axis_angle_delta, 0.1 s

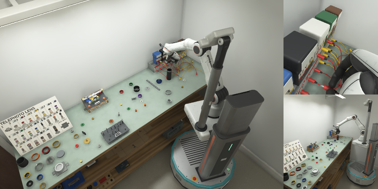R 742 127 931, 21 23 -95, 39 -91 -13, 0, tips 25 54 154, 26 79 156, 9 64 89, -15 61 80, -31 60 72. Base. Camera -741 688 2110, 69 -11 -72, -23 -97 -7

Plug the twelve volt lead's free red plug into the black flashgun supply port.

position: 0.4 0.1 -0.6; rotation: 0.48 -0.63 -0.60 0.7; thumb: 0.1 0.9 -0.4; index: 0.1 -0.8 -0.4; middle: 0.0 0.0 0.0; ring: 0.0 0.0 0.0; little: 0.1 0.0 0.0
base: 0.0 0.0 0.0
